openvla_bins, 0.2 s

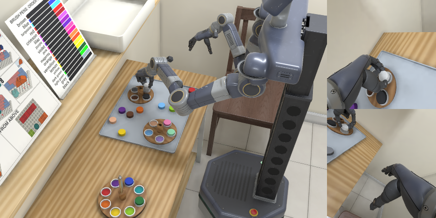R 207 -328 2117, 0 72 69, -95 -22 22, 96, tips 15 -12 123, 21 106 124, 4 106 125, -13 107 122, -28 104 102. L -88 -132 2008, 0 72 70, 67 52 -53, 28, tips 15 -26 124, 23 -68 125, 7 -69 125, -10 -43 56, -22 -42 51. Base. Camera 1357, 0 -72 -70

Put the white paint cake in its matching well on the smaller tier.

128 128 128 128 128 128 255 128 128 128 128 128 128 128 128 128 128 128 128 128 128 128 125 130 131 128 128 128 34 128 128 128 128 128 128 128 128 128 128 128 128 128 128 128 128 128 128
